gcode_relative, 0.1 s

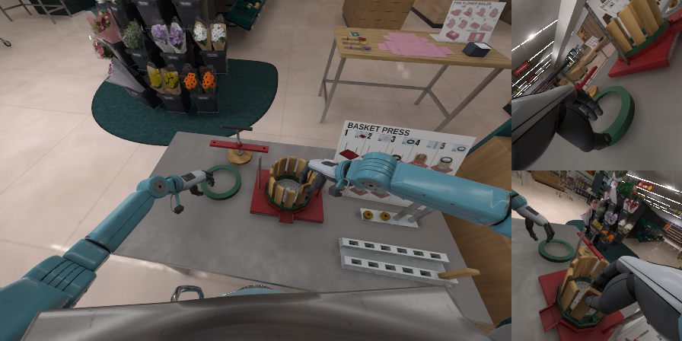R 426 -182 187, -5 26 -96, 95 31 3, 7, tips 15 35 124, 24 57 125, 6 57 125. L 519 176 53, 17 -16 -97, -72 66 -23, 36, tips 15 -22 124, 24 -72 125, 7 -72 125. Base. Head -3 53. Camera 112 -4 695, 60 -3 -80, -5 -100 0

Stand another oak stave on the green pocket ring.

T1 G91 G1 X-0.6 Y1.0 Z-0.1 A0.0 B-0.5 C-0.6 S0.0
T2 G91 G1 X0.0 Y0.0 Z0.0 A0.0 B0.0 C0.0 S35.9
